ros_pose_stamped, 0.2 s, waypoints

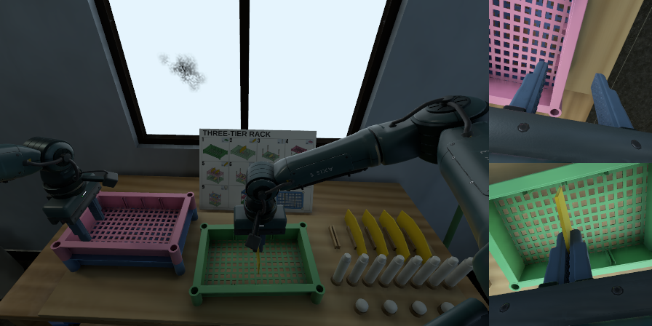R 415 -187 167, 0 1 -100, 34 94 1, 2. L 581 175 215, 0 0 -100, -92 39 0, 50. Base. Head -22 37. Camera 110 -32 673, 75 -29 -60, -37 -93 0
right_pose: {position: {x: 0.4146, y: -0.1867, z: 0.1667}, orientation: {x: -0.174, y: -0.985, z: -0.004, w: 0.002}}
right_gripper: {position: 0.0019}
left_pose: {position: {x: 0.5814, y: 0.1751, z: 0.2151}, orientation: {x: -0.554, y: 0.833, z: -0.001, w: 0.001}}
left_gripper: {position: 0.0504}
base: {forward: 0.0000, left: 0.0000, turn_left: 0.000}
head: {pan: -0.376, tilt: 0.640}

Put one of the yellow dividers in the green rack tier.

right_pose: {position: {x: 0.4167, y: -0.1864, z: 0.1450}, orientation: {x: -0.174, y: -0.985, z: -0.004, w: 0.002}}
right_gripper: {position: 0.0003}
left_pose: {position: {x: 0.5809, y: 0.1746, z: 0.2151}, orientation: {x: -0.554, y: 0.833, z: -0.001, w: 0.001}}
base: {forward: -0.0005, left: -0.0001, turn_left: 0.000}
